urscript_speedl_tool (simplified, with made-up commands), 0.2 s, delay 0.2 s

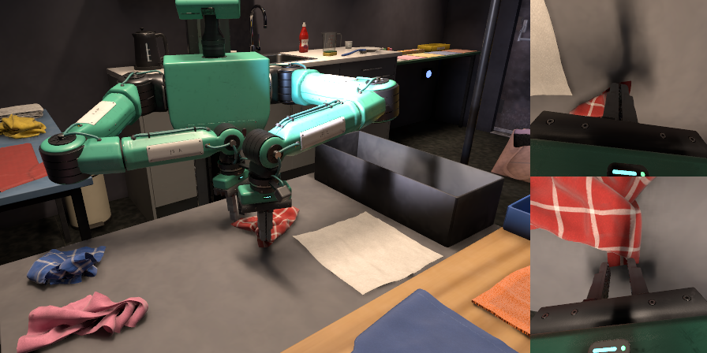R -81 509 932, 8 100 -3, -56 2 -83, 26. L -8 480 776, 0 100 0, -97 0 -24, 2. Base. Camera 534, -1 40 92, 100 2 0

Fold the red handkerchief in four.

right: speedl(in_tool([0.001, 0.004, 0.027, 0.00, 0.00, 0.00]), a=5)
right: rq_move(194)
left: speedl(in_tool([0.000, 0.000, 0.000, 0.00, 0.00, 0.00]), a=5)
left: rq_move(243)
set_base([0.000, 0.000, 0.00])
